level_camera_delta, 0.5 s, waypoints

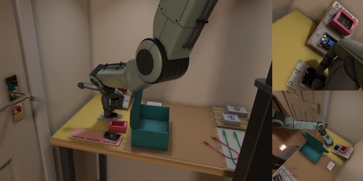R -104 456 832, 0 100 0, 29 0 96, 3, tips 22 39 129, 25 68 130, 8 54 76, -14 52 68. Base. Camera 472, 1 37 93, 100 -4 0

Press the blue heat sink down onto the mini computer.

R500482500500500500505t500497500i499507500m500498508r500499506 B500500500
